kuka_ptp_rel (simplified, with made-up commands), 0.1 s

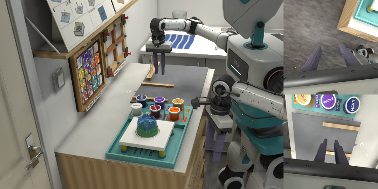R joints 99 69 -81 107 98 -107 -24, 410 -361 166, -1 -1 -100, 89 -45 -1, 24. L joints 132 76 -114 118 103 -96 40, 382 359 177, 10 0 -100, 0 -100 0, 64. Torso joints 393. Base. Camera 758 1278 953, -13 -87 -48, -98 18 -6

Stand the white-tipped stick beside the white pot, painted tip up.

R: PTP_REL {A1 0.35, A2 2.71, A3 -0.04, A4 -1.55, A5 -1.32, A6 -0.84, A7 -5.07}
L: PTP_REL {A1 0.21, A2 -0.16, A3 0.15, A4 -0.19, A5 0.26, A6 -0.28, A7 -0.01}
SET_torso({t1 -2.4})
